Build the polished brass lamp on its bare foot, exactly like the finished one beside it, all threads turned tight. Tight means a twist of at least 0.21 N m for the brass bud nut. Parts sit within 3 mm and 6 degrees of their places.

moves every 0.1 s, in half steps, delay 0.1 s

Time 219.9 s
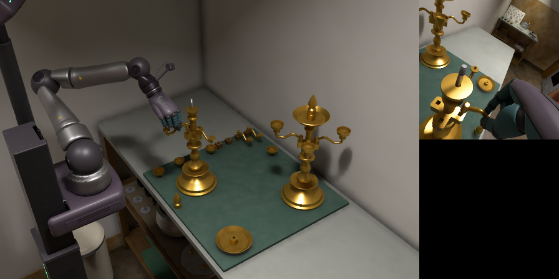C536 R463738596517598509560497420000t515538625i516558625m507545565r490542558l478541553e349706620

R499502498
R499506498
R499510498e499512504
R499510498
R501510497
R504510499
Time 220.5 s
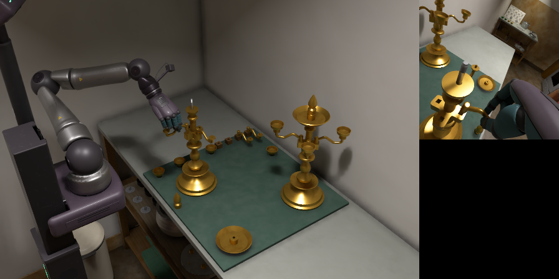C536 R463740596517598509560497420000t515538625i516558625m507545565r490542558l478541553e349707621

hold
hold
hold
hold
R500502500
R500506500
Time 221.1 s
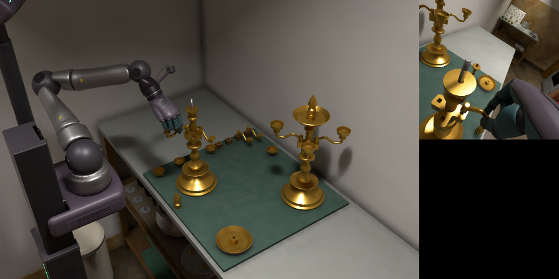C536 R464741596517598509560497420000t515538625i516558625m507545565r490542558l478541553e350707621

R500510500
R499514498
R499514498
R499514498
hold
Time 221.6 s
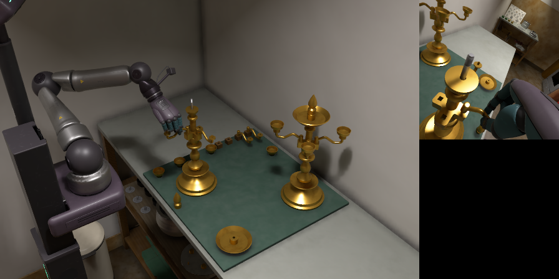C536 R464743596517598509560497420000t515538625i516558625m507545565r490542558l478541553e349708621

hold
hold
hold
hold
R501500497
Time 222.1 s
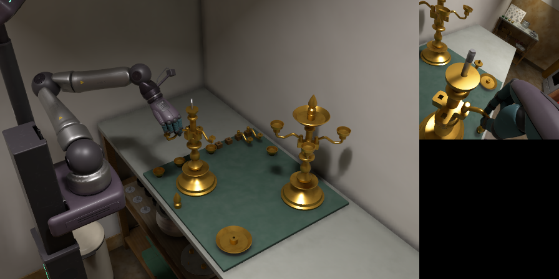C536 R464744596517598509560497420000t515538625i516558625m507545565r490542558l478541553e349709621

R501502497
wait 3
Rt501504499i500496499
Rt501500500i500499500
Rt500498500i500502500
Rt500496500i499504500
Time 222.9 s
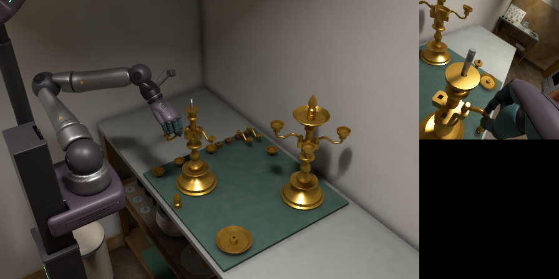C536 R464744596517598509560497420000t514538625i516558626m507545565r490542558l478541553e349709621

R501500497t500490500i499509500m500500502r500500502l500500502
Ri499507500m500499505r500499504l501498503
Rt501495500i500503500m500500504r500500504l501498503
Rm500498505r500500504l500500502
Rm500499504l500500502
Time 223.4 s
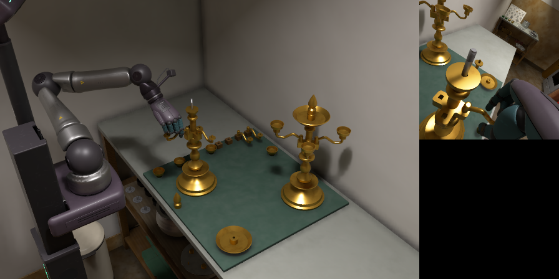C536 R464745596517598509560497420013t515528625i515566626m507544569r490541561l479539556e349709621

Rr500500502
Rm500500502r500500502l500500502
hold
R499490496l501500502
R495472493r500499501
R492452494500498500500
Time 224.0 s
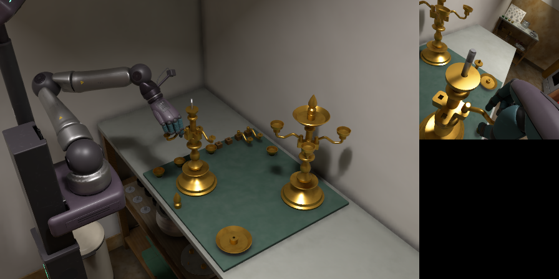C536 R464744596517598509560497420011t515528625i515566626m507543573r490541565l479539559e349709621

R487436498500496500500m499501501
R480444516500490500500
R476464540500484500500
R470494570501474502500
R464516602501464502500
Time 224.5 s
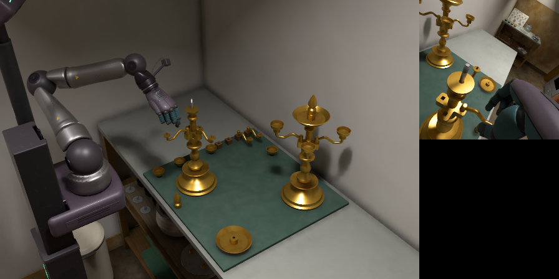C536 R461735600517598510565497424012t515528625i515566626m506544574r490540566l479539560e347705618

R469534621501454502500e455512469
R484546633501448502500
R513556631501444502500
R548562623501442502500
R581566609501444502500
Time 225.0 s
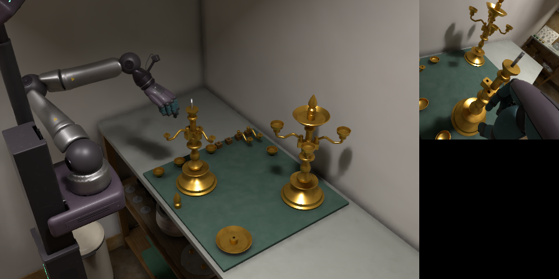C536 R457742624511598514585497448012t515528625i515566626m506544574r490540566l479539560e340706614

R605566592503448501500e600446541
R621566578503452501500e622446546
R632562568503454501500e641448545
R637560562502454499500e656450538
R640558559502454499500e666456530
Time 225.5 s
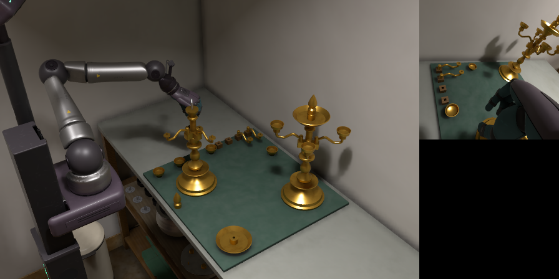C536 R478756642504599516598499480012t515528625i515566626m506544574r490540566l479539560e359696621

R640558559504454499500e671466522
R640558559504454499500
R639556561504454499500
R639556561502454499500e679514502
R640554560502454499500e679536496
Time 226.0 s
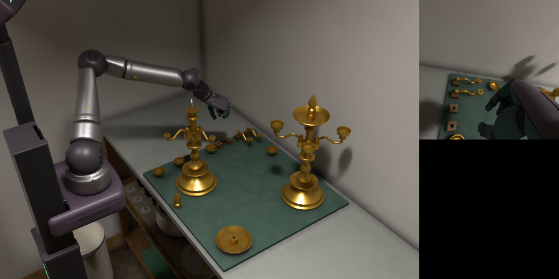C536 R504768655498599517599500512012t515528625i515566626m506544574r490540566l479539560e392691626

R640554560502452499500e679556489
R638556559502452499500e676574482
R635558558502452499500e675592472
R618568551502458499500e657604465
R594580543504466499500
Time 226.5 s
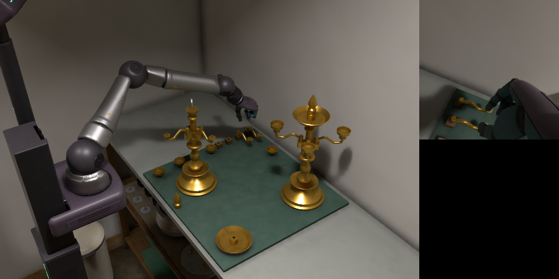C536 R531779668492599514590501543012t515528625i515566626m506544574r490540566l479539560e426702624

R562582531504478499500
R533574520504488499500
R514554510502494499500
R505532502
hold
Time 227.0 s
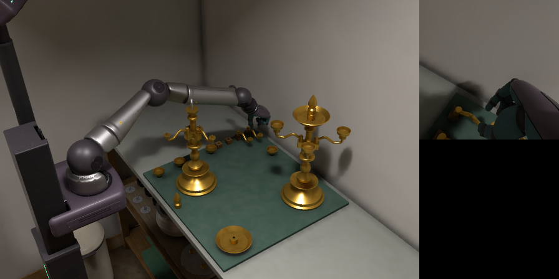C536 R541793674490599514584501554012t515528625i515566626m506544574r490540566l479539560e444718619

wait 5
R499496496
hold
hold
R496510499
R494524502
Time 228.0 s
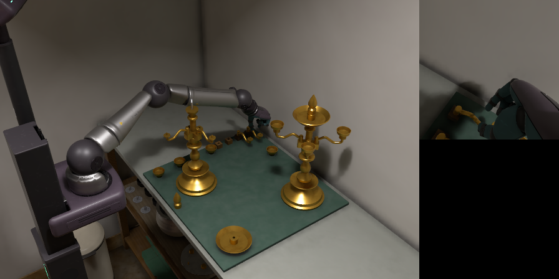C536 R541794674490599514584500555012t515528625i515566626m506544574r490540566l479539560e445719619

R493534505
R493536505502502499500
R495532504
R494526502
hold
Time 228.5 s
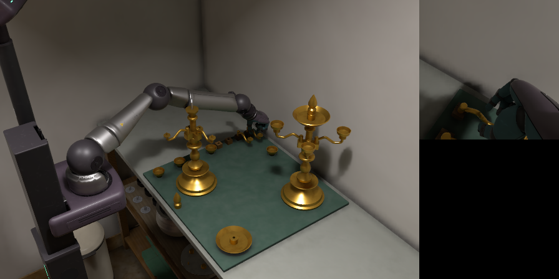C536 R540801676491598515584500554012t515528625i515566626m506544574r490540566l479539560e445722620

R497508499
hold
hold
hold
Rt500506500i500494500
hold
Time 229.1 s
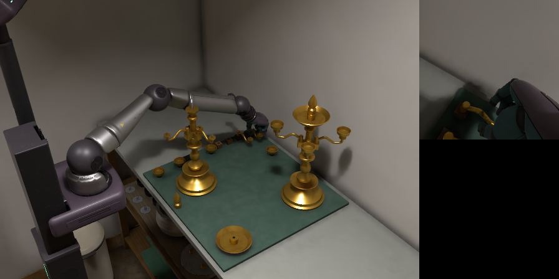C536 R540803676491598515584500554011t515528625i515566626m506544574r490540566l479539560e445723620

Rt500506500i501494500
Rt500506500i501494500
Rt500506500i501494500
Rt499502500i500494500
Rt500504499i500496499
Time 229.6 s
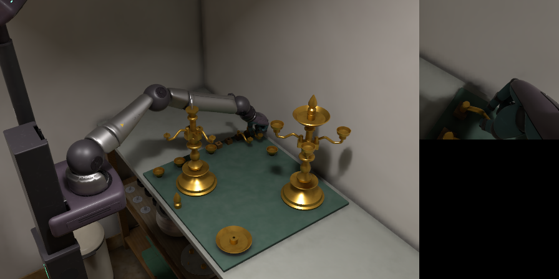C536 R540803676491598515584500554000t515536625i516557626m506544574r490540566l479539560e445723620

Rt500509497i501492497m501500498r500500498l500500498
Rt501510496i502492496m501500497r500500497
Ri501494497m500500497r500500497l501500497
Rt501509497m500500497r500500497
Ri501492497m500500497r500500497l501500498
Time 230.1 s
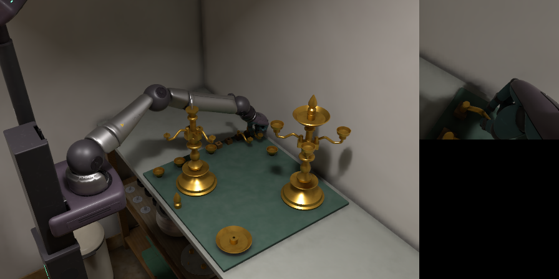C536 R540803676491598515584500554000t515537624i516556626m506544571r490540563l479539557e445723620

Rm500500497r500500497l500500498
hold
Rm500500497r500501497l500500498
hold
hold
R501496496m500500498r500501499l500501499
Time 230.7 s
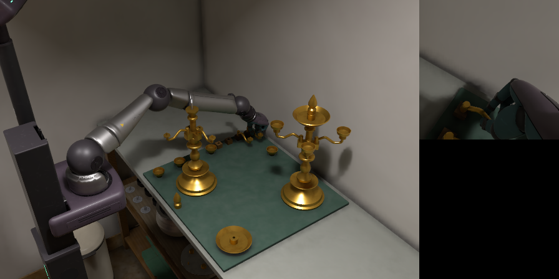C536 R540803676491598515584500554000t515537624i516556626m506544566r490541558l479539554e445723620

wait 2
R501486496
R501476496
R501468496e496492501
R501464496e492492503
R501460496
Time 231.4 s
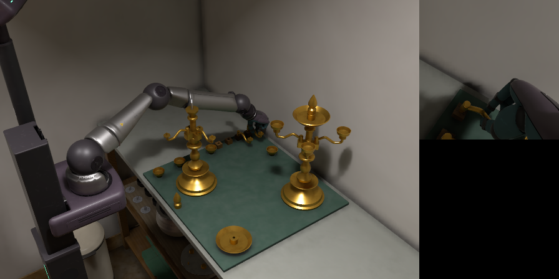C536 R540800676491598515584500554000t515537624i516556626m506544565r490541558l478540553e445722620

R499454496500498500500
R494440489500494500500
R487424481500486500500
R468410465500472500500
R452404449500456500500
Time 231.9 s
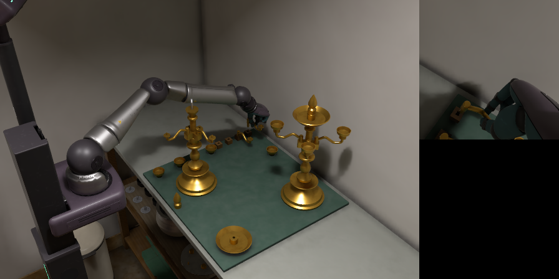C536 R539789674490598514582500557000t515537624i516556626m506544565r490541558l478540553e443716620

R436402434500442500500e485394465
R427402426500434500500
R421404422501430502500
R421406420501428502500
R422410419501426502500
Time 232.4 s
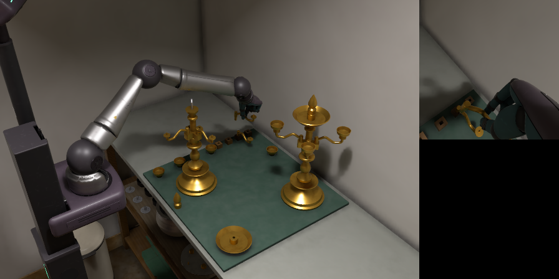C536 R526771662486599509554500584000t515537624i516556626m506544565r490541558l478540553e440695613

R424414419501426502500e496438453
R426416418501426502500e497448456
R429418419499426503500
R435418419498428501500
R440420422498428501500
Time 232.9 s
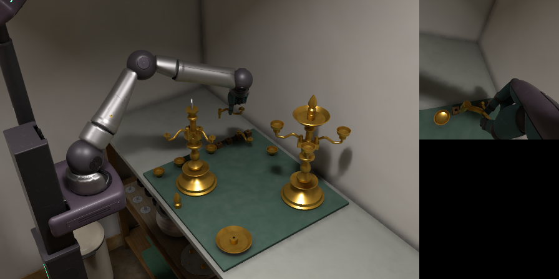C536 R512754646483599502508500600000t515537624i516556626m506544565r490541558l478540553e438682604

R445420424499428503500
R450422426499428503500
R456426429499430503500e510490475
R459434432501436502500e504490482
R456452437501446502500e495486485
